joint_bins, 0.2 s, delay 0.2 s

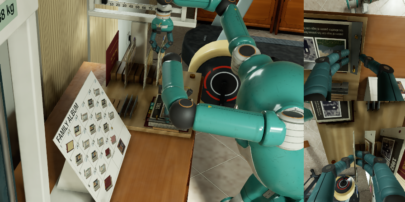R joints 107 117 -64 109 113 -102 39, 378 -460 194, 0 0 -100, 96 -29 0, 0, tips 0 -7 145, 12 8 146, -12 8 146. L joints 120 18 -71 89 94 -93 -9, 387 -142 67, -1 -2 -100, 28 96 -2, 24, tips 0 21 145, 12 -20 146, -12 -20 146. Torso joints 393. Base. Camera 691 1389 1104, -13 -84 -53, -99 12 5

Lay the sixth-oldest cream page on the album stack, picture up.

132 107 138 135 133 123 167 1 128 128 128 128 128 128 128 128 128 129 132 137 132 129 132 138 167 128 141 127 128 114 128 128 114 128 128 128 128 128
